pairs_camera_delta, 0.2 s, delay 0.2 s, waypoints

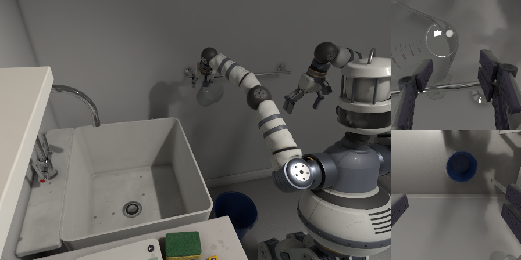R 415 -80 965, -9 78 62, -95 11 -28, 120. L 31 -229 1208, -11 30 95, -99 -6 -10, 64. Camera 1587, 9 -78 -62

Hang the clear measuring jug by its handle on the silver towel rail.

R: position x=+0 y=+0 z=+0 rotation rx=+0.0 ry=+0.0 rz=+0.1 | L: position x=-13 y=+17 z=-83 rotation rx=-0.5 ry=+0.5 rz=-0.1
